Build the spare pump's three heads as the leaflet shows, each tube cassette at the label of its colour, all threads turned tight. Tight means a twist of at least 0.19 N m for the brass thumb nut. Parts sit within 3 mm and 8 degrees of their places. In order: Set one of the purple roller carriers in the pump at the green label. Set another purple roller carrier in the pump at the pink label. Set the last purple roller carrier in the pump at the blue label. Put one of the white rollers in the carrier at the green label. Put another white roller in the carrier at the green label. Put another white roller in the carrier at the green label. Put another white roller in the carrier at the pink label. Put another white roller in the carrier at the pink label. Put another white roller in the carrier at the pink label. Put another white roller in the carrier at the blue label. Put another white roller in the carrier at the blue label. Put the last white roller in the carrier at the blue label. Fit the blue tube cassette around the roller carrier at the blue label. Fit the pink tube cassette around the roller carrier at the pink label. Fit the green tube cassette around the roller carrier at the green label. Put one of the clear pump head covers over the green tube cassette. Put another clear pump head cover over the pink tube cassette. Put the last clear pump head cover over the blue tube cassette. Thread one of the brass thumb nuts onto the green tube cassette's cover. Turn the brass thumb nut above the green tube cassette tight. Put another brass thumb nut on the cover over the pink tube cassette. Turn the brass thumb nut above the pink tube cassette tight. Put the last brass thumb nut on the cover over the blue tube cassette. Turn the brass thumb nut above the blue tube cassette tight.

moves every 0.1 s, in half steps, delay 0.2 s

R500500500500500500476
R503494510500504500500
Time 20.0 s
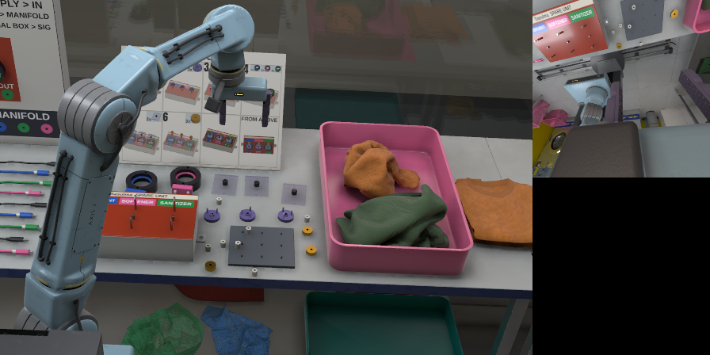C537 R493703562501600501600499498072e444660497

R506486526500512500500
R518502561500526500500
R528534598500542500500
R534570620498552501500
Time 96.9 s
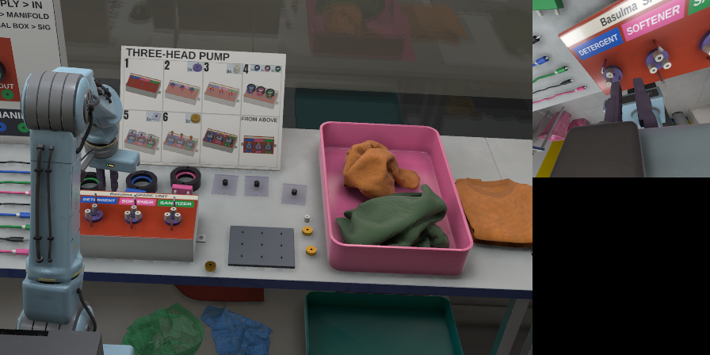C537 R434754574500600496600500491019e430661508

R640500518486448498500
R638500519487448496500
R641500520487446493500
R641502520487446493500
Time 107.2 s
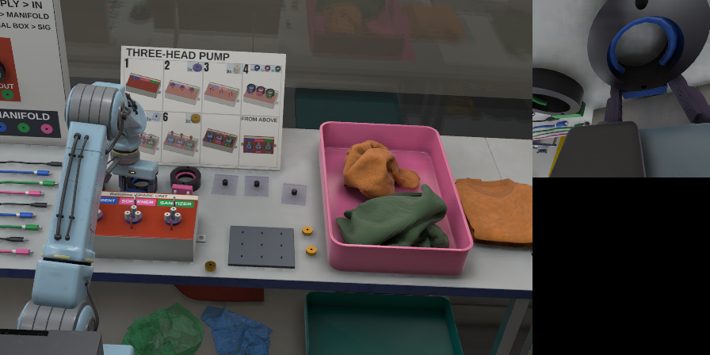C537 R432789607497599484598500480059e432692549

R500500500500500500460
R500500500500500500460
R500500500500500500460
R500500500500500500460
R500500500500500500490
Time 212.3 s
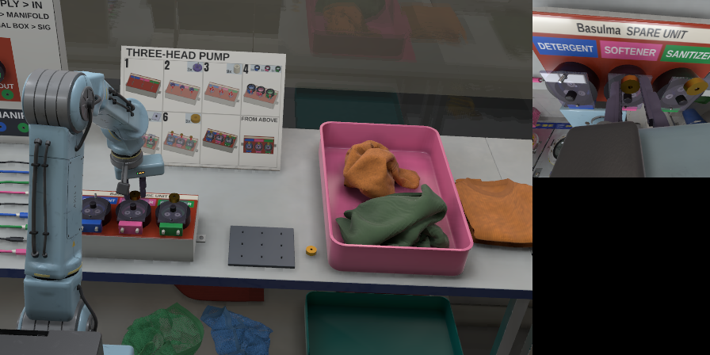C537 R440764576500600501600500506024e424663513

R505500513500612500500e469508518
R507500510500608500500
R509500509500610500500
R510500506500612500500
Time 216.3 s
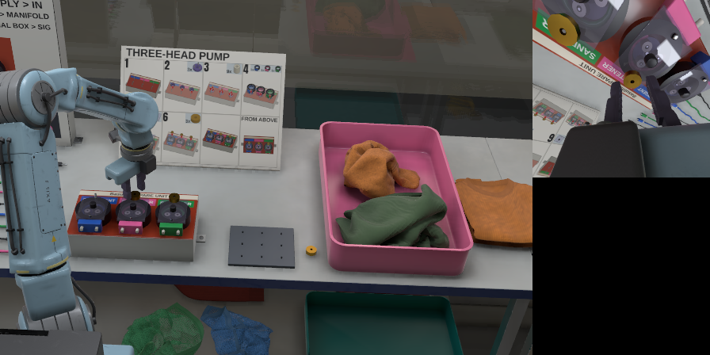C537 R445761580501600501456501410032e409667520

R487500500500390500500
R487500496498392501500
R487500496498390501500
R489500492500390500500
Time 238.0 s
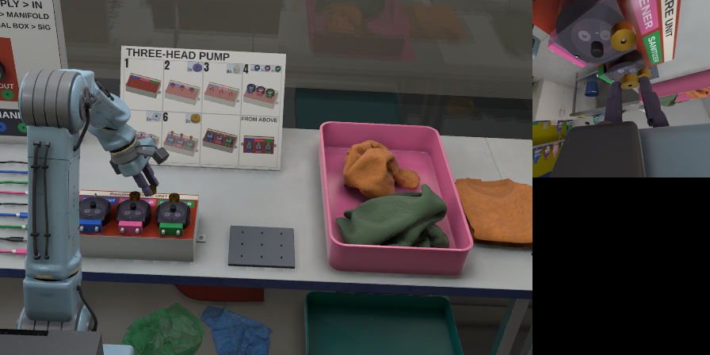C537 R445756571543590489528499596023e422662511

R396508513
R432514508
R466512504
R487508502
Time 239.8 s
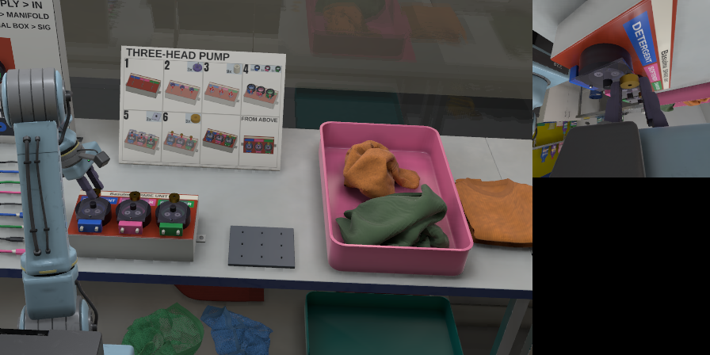C537 R421763574542590489528499596022e414666518

R497500499498500501510
hold
hold
hold
R503496496
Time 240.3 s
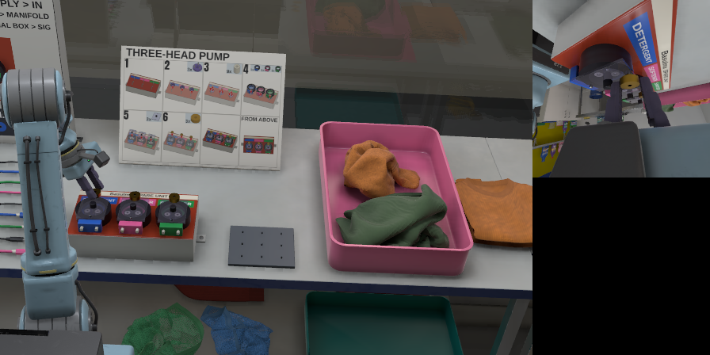C537 R421763574542590488528500596032e414666518

R507488492
R511488495501480511500
R509496500504444529500
R505502502502428539500
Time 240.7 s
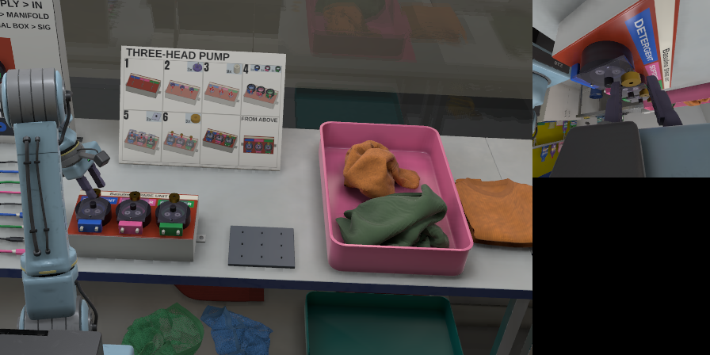C537 R422761573541590489525500597032e416664515

R502500504499432537500
R500500504495440534500
R502500504492438529500
R505500504489432523500
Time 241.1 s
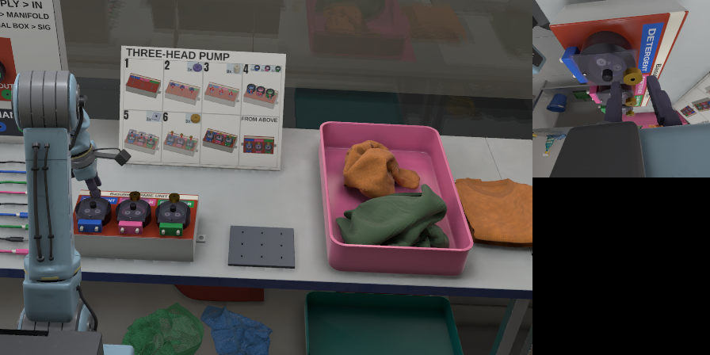C537 R423761573518598504476500597032e425661508

R505502504489426519500
R505502506494420510500
R506500508497418504500
R504500507500428500500
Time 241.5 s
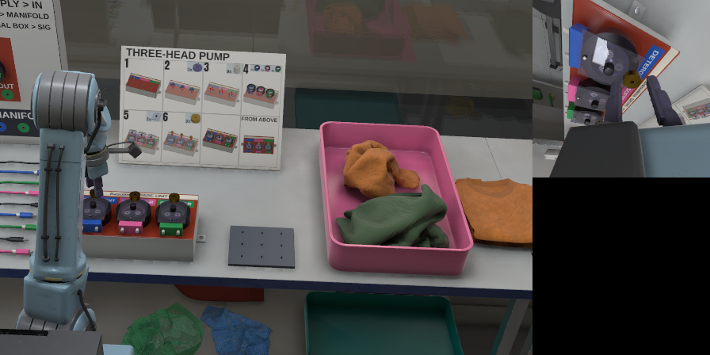C537 R424761574501600501430500571032e432662509

R504500507500438500500
R503502505500446500500e522506507
R503508505500468500500
R501512502e518508509
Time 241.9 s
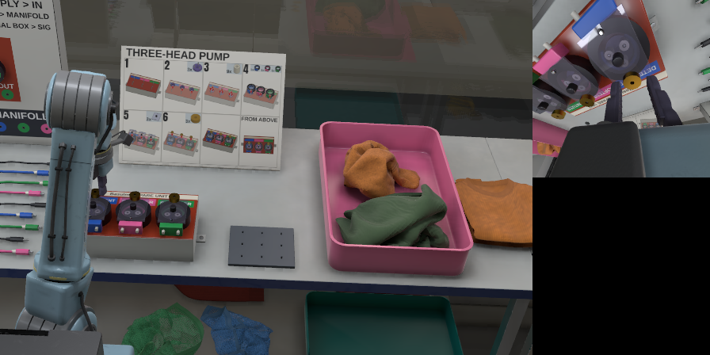C537 R425761576500600501403500525032e436663510

R496510500e515506508
R496504500500500500468e511504503
hold
hold
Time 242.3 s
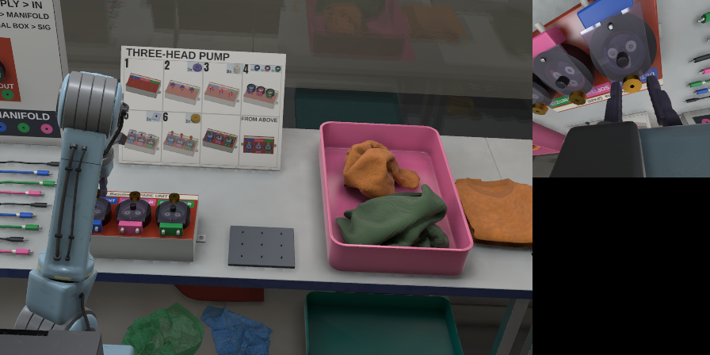C537 R425763576500600501401500516032e439664512

hold
hold
hold
R502500499500508500500
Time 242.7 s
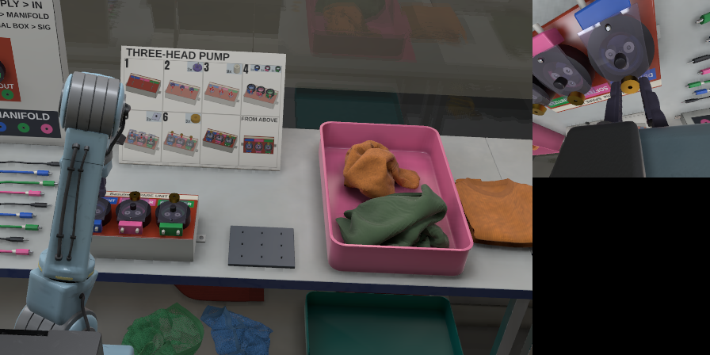C537 R424763576500600501401500516023e439664512

R500500496500546500500
R498500492500588500500
R495500491500604500500
R494500492500608500500
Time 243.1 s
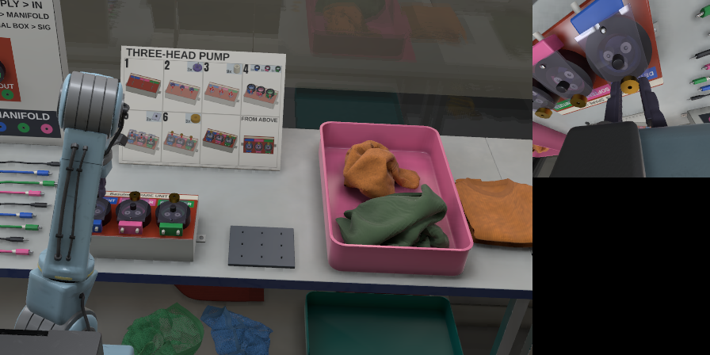C537 R424763575500600501408500539022e437663511

R493500495500606500500
R491500496500604500500
R492500497500602500500
R491500500500602500500
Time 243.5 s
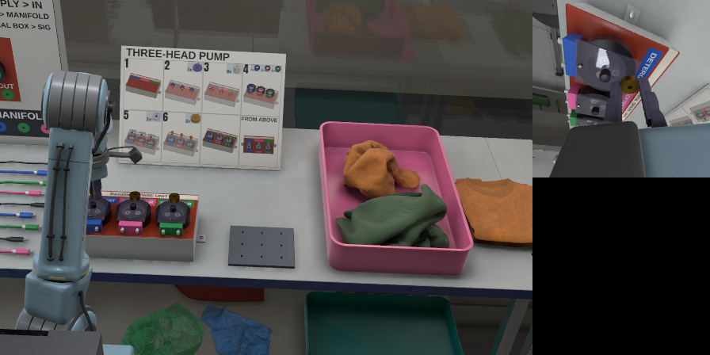C537 R422763574500600501465499594022e431662510

R491500500500602500500
R492500502500604500500
R493500504500602500500
R494500505500608500500
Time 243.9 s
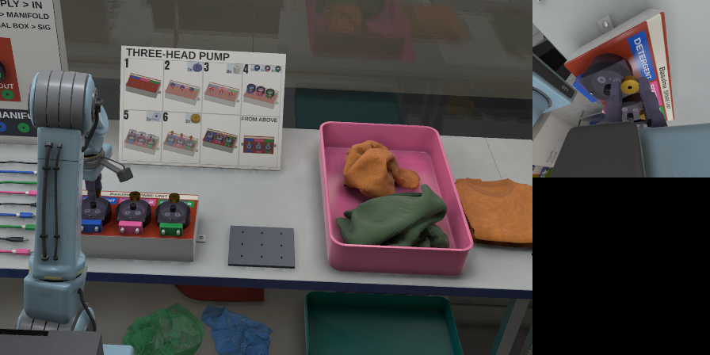C537 R420763574500600501540499591022e426662510

R495500507498608501500
R497500508498606501500
R497500508500608500500
R500500509500608500500
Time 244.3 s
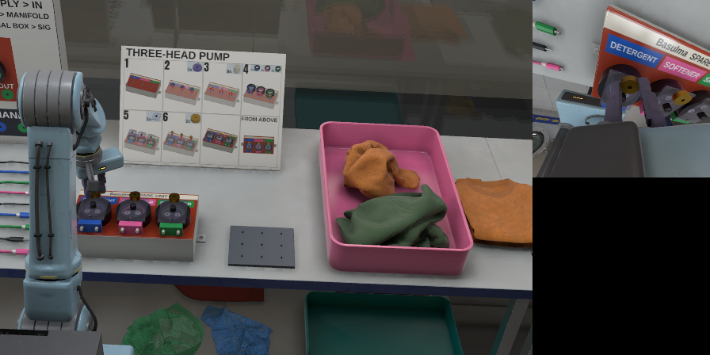C537 R418763576500600501594500534022e422662511

R502500508498606501500
R504500507498610501500
R505500506500612500500
R507500505500614500500
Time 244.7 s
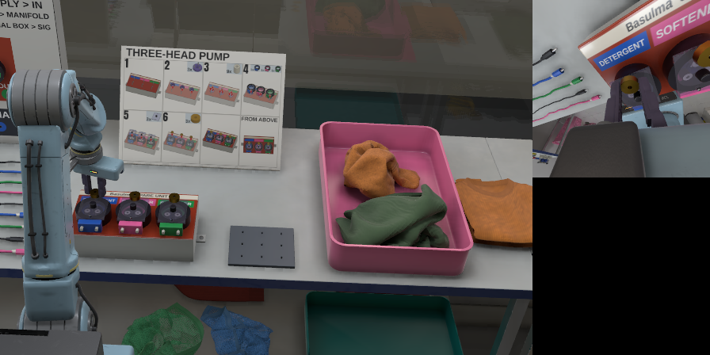C537 R419763578500600501589500454022e418663513

R509500504498614501500
R510500502498612501500
R509500500500614500500
R508500498500614500500
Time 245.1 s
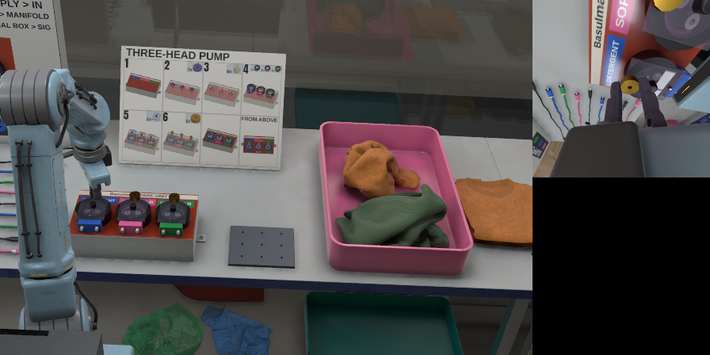C537 R421763579500600501523501403022e413664514

R509500495500614500500
R508500494500614500500
R507500492500614500500
R504500491500614500500
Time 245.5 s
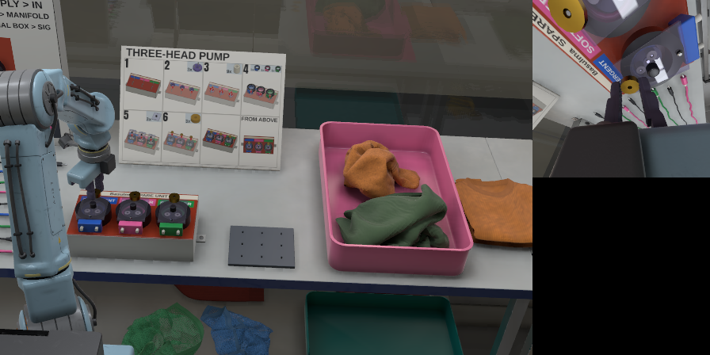C537 R423763579500600501442501419022e408665514

R502500490500612500500
R500500491500612500500
R499500489500610500500
R498500492500592500500
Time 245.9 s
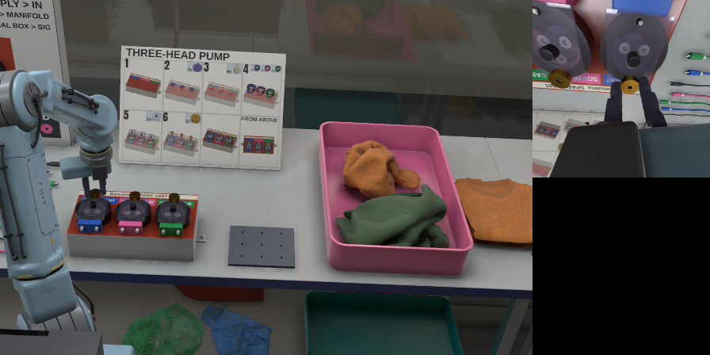C537 R424763577500600501400500492022e401666513

R497500495500572500500
R497500495500560500500
R498500496500554500500e451520505
R499500498500532500500
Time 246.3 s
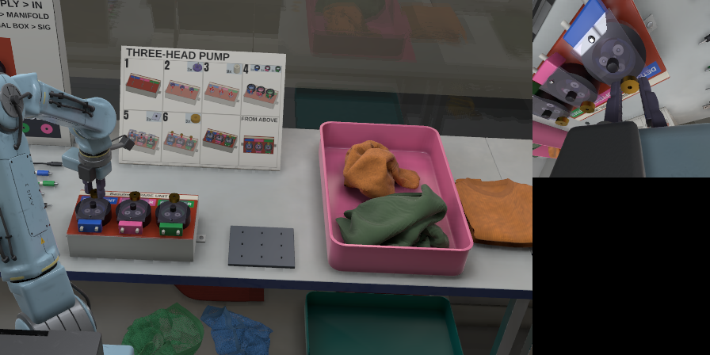C537 R423763575500600501416500554022e393668513

hold
hold
R500500500502500499510
hold
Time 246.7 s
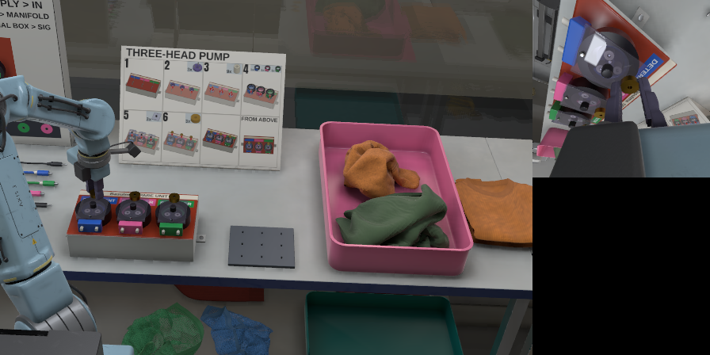C537 R423763575500600501428499570022e388670514

hold
hold
R500498500e492504502
R504490498e490502498
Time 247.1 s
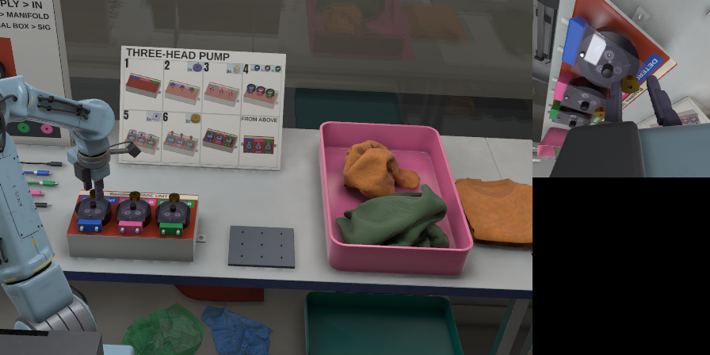C537 R423763575500600501428499570032e388670513

R505484497500492500500e499496494
R507490501498452501500
R506496508499410498500
R506500512500390500500
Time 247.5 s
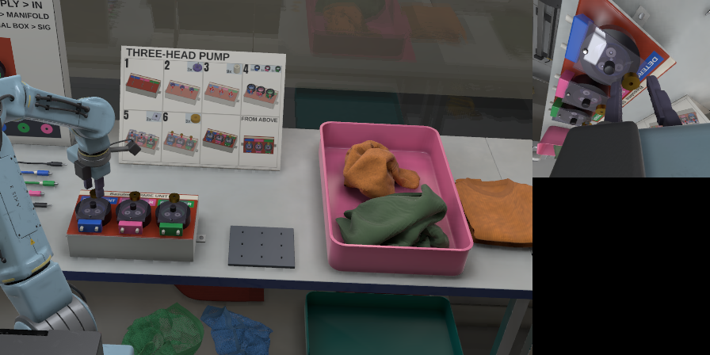C537 R424761574500600501423499564032e389669513

R503500514500386500500
R499500516500390500500
R496500513500388500500
R493498513500388500500
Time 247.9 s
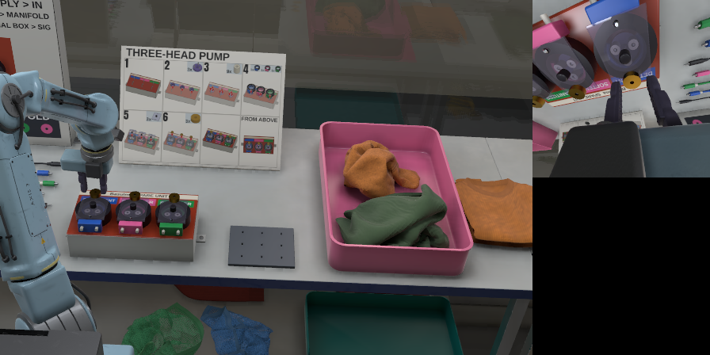C537 R425761577500600501401500488032e400666513

R492500511500386500500
R489500510500388500500
R488500506500388500500
R486500503500388500500
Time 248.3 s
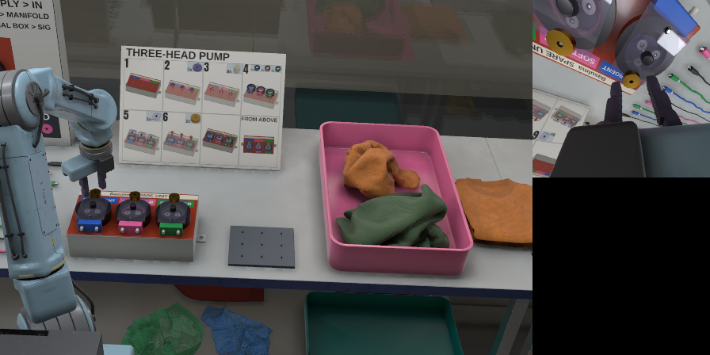C537 R423761580500600501444501417032e407665514

R487500500500388500500
R486500498500388500500
R487500496499388498500
R488500490499388498500
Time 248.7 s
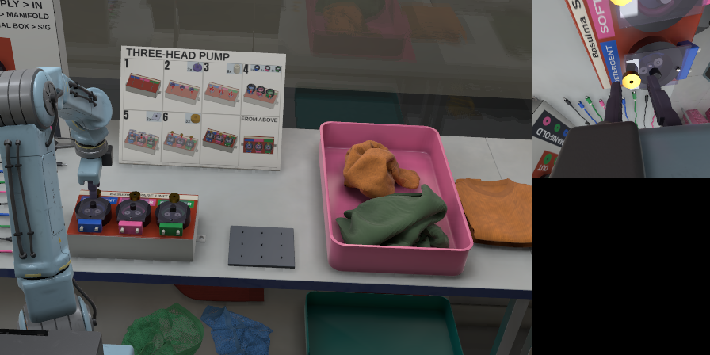C537 R420761580500600501526501403032e412664513

R492500488500390500500
R494500488500388500500
R495500487500394500500
R497500486500392500500
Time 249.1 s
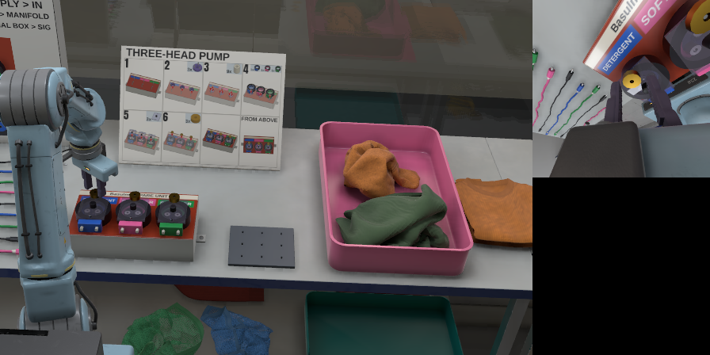C537 R418761578500600501590500456032e417662511

R502500486500392500500
R505500488500396500500
R506500490500398500500
R508500489500400500500
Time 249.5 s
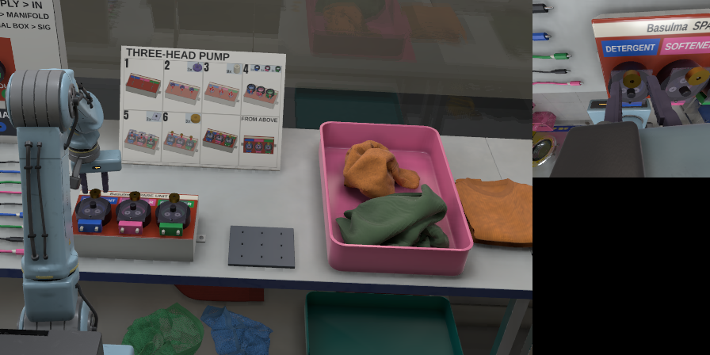C537 R418761575500600501593500536032e421661509

R509500491500398500500
R512500494500400500500
R514500497500398500500
R513500498500398500500
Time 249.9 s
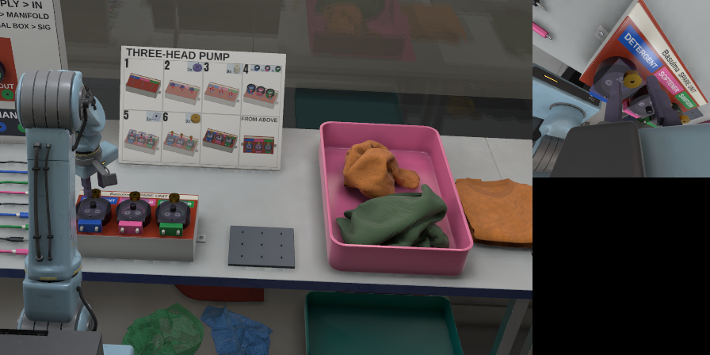C537 R420761573500600501541499591032e425661508

R512500501500400500500
R513500504500398500500
R513500507500398500500
R511500508500396500500
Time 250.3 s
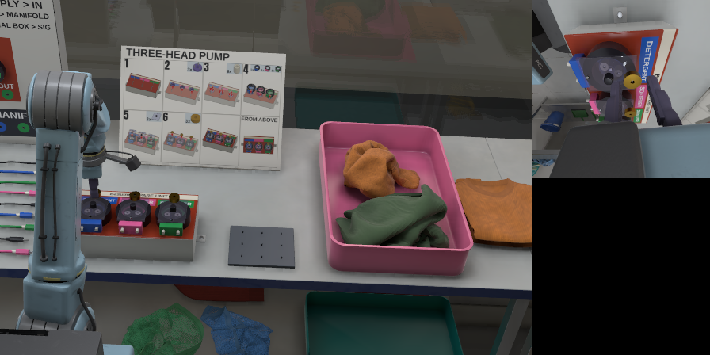C537 R422761573500600501466499594032e430661508

R507506510500394500500
R506514512500394500500e520510517
R503514510500424500500
R498506505500468500468
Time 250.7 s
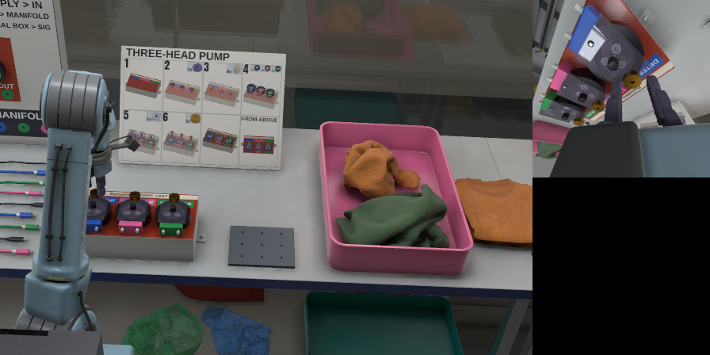C537 R424762575501600501409500542032e435663511

R496500502
hold
hold
hold
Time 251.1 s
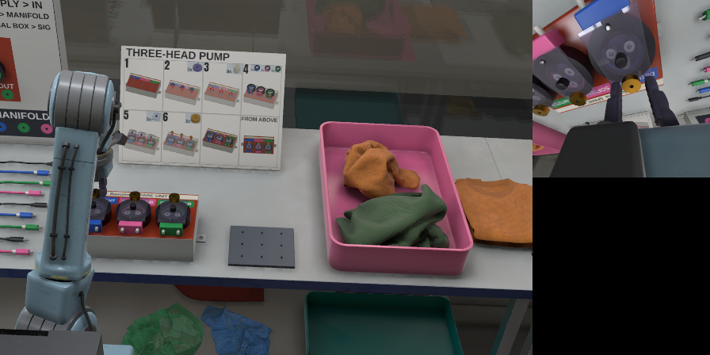C537 R424763576501600501402500519024e435663512

hold
hold
R500500496500532500500
R496500493500576500500
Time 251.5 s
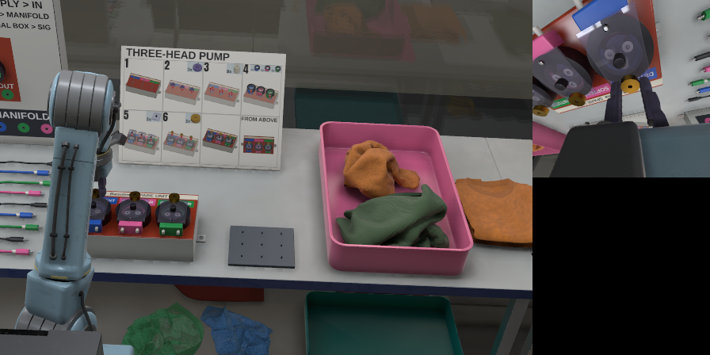C537 R424763576501600501402500520023e435663512

R495502491500598500500
R494502492500604500500
R492502493500606500500
R491502496500604500500
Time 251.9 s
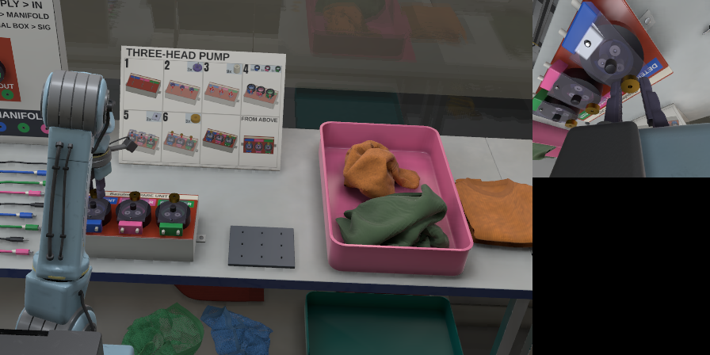C537 R423763575500600501428500570023e431662511

R489502497500606500500
R490502498500608500500
R489502501500606500500
R490500503500608500500
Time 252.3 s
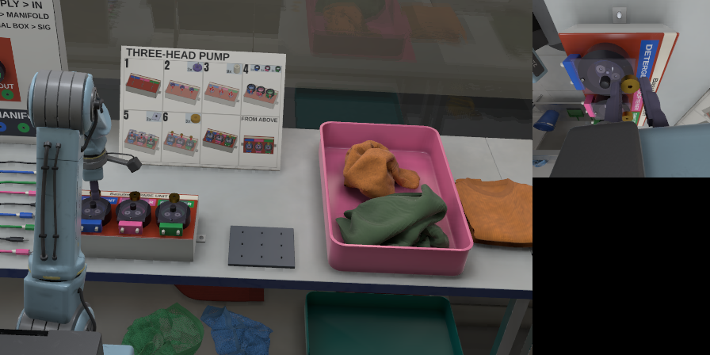C537 R421763574500600501500499600023e426662510

R491500505500608500500
R493500508500606500500
R495500507500606500500
R497500508500604500500
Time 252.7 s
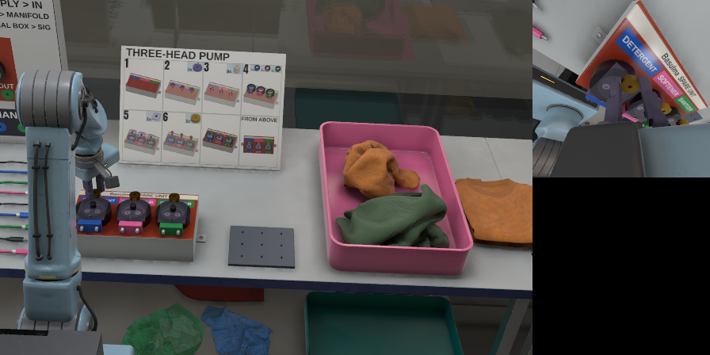C537 R419763575500600501573499569023e421662511

R498500510498608501500
R501500511498608501500
R503500510500610500500
R505500509500610500500
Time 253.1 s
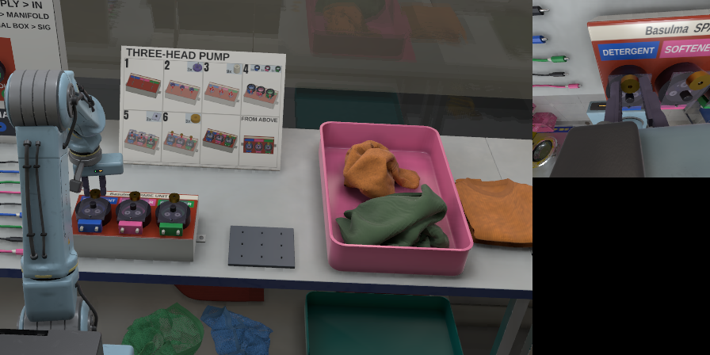C537 R418763577500600501600500495023e417663512

R508500507500610500500
R510500506500612500500
R511500503498610501500
R512500501498610501500
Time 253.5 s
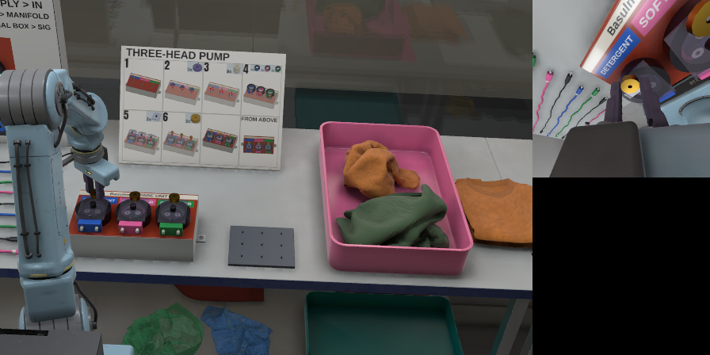C537 R419763579500600501563501422023e412664513

R512500501500612500500
R512500496499612498500
R511500495500610500500
R510500493500610500500
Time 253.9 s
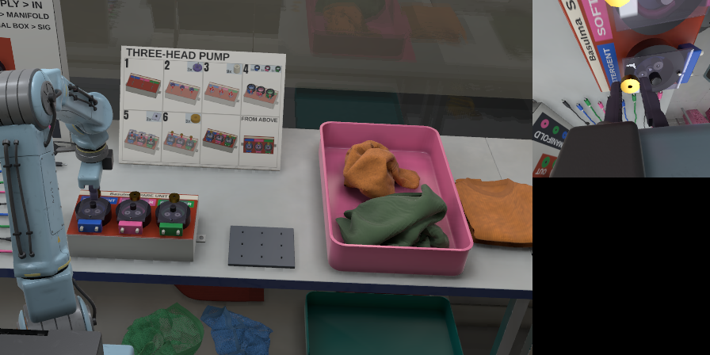C537 R422763580500600501483501401023e407665514

R509500491500610500500
R506500490500610500500
R505500488500612500500
R503500487498610501500
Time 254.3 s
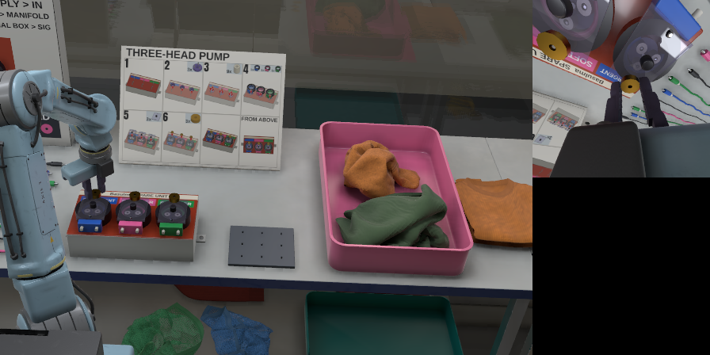C537 R424763578500600501415501447023e400666514

R501500488500610500500
R496500488500612500500
R495500491500602500500
R497500495500564500500
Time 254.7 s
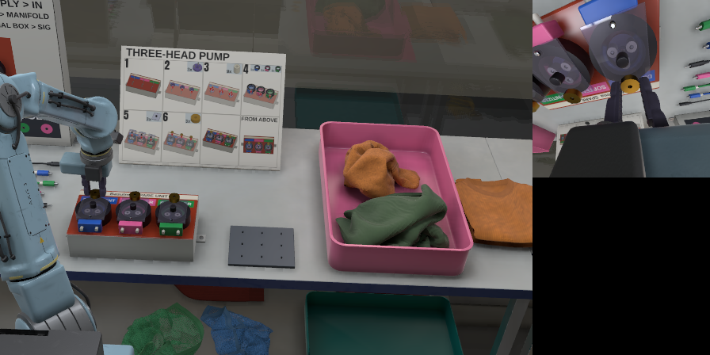C537 R424763576500600501404500528023e390670514

R499500498500520500500
hold
hold
R500500500500500500510
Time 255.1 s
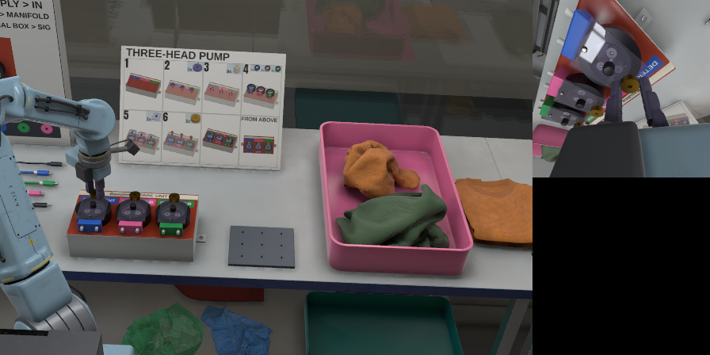C537 R423763575500600501422499563023e386671515

R500500500500500500509
hold
hold
R502494499
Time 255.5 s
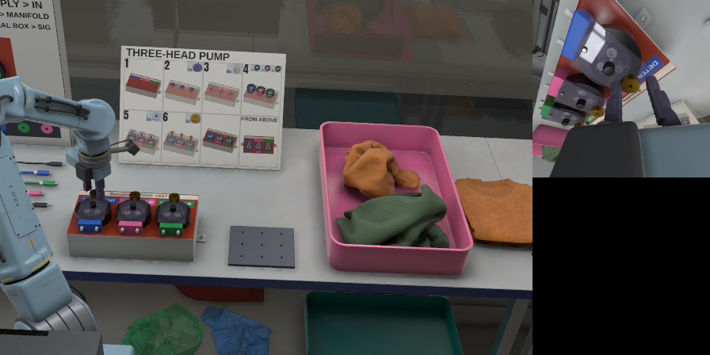C537 R423763575500600501422499563032e386671515

R505486497
R506484499500474500500e509492491
R505492506500430500500e529486496
R504498512500400500500e549482500
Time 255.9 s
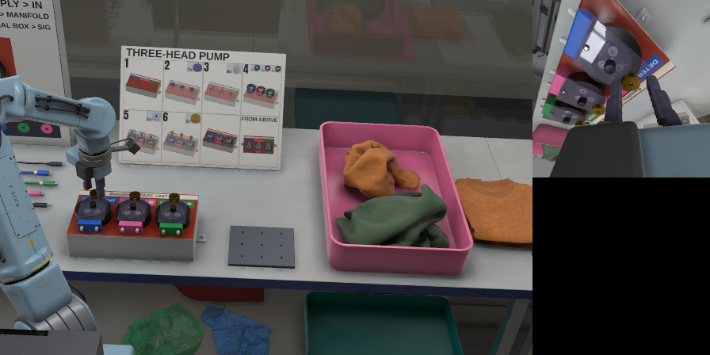C537 R424761574500600501421499561032e387670513

R505498513500392500500
R498500514500390500500
R497500515500390500500
R496500513500388500500
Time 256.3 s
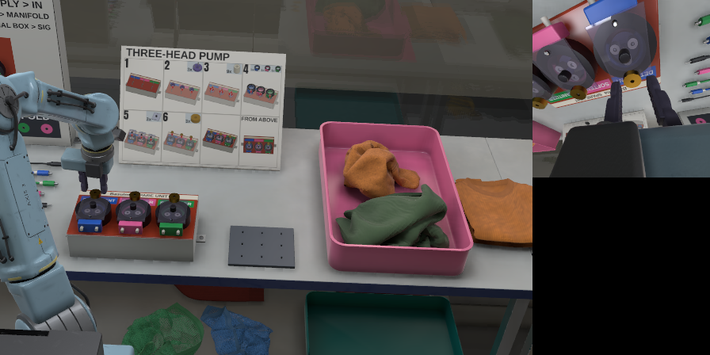C537 R425761577500600501400500491032e397667513

R492500511500390500500
R488500508500390500500
R488500506500388500500
R487500505500390500500
